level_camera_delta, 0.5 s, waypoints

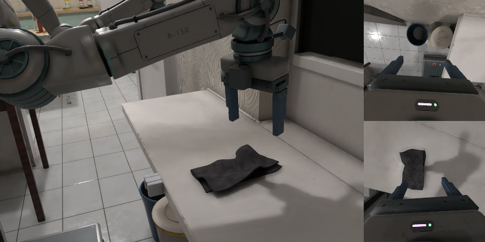R 121 241 560, 7 100 6, 65 0 -76, 90. L -93 233 1272, 0 100 0, 32 0 -95, 110. Camera 1185, -2 39 92, 100 6 0

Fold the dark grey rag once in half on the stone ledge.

R486513491502522502490 L500500500500500500500
